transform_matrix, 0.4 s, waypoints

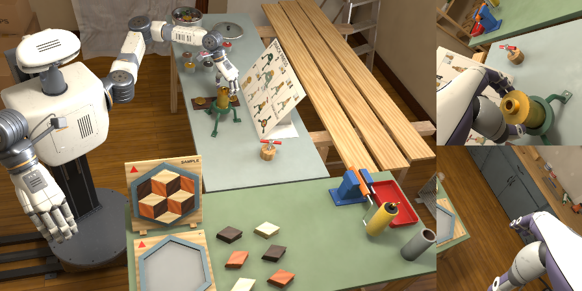R 538 -218 1281, 0 0 -100, 100 0 0, 96, tips 15 -12 123, 21 106 124, 4 106 125, -13 107 122, -28 104 102. L 225 638 996, 0 1 -100, -99 -13 0, 52, tips 16 -10 124, 24 -78 126, 6 -77 125, -10 -42 56, -22 -42 51. Base. Camera 1053 -300 2032, -44 50 -75, 68 73 9
right matrix: 0.000 1.000 -0.001 0.538 1.000 0.000 0.001 -0.218 0.001 -0.001 -1.000 1.281; gripper: 0.096; thumb: 0.015 -0.012 0.123; index: 0.021 0.106 0.124; middle: 0.004 0.106 0.125; ring: -0.013 0.107 0.122; little: -0.028 0.104 0.102
left matrix: 0.131 -0.991 0.004 0.225 -0.991 -0.131 0.007 0.638 -0.006 -0.005 -1.000 0.996; gripper: 0.052; thumb: 0.016 -0.010 0.124; index: 0.024 -0.078 0.126; middle: 0.006 -0.077 0.125; ring: -0.010 -0.042 0.056; little: -0.022 -0.042 0.051
base: 0.000 0.000 0.000

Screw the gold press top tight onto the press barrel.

right matrix: 0.000 1.000 0.000 0.538 1.000 0.000 0.000 -0.219 0.000 0.000 -1.000 1.281
left matrix: -0.703 -0.711 0.000 0.226 -0.711 0.703 0.001 0.634 -0.001 0.000 -1.000 0.997; gripper: 0.038; thumb: 0.015 -0.019 0.123; index: 0.024 -0.072 0.125; middle: 0.006 -0.072 0.124; ring: -0.010 -0.043 0.055
base: 0.000 0.000 0.001
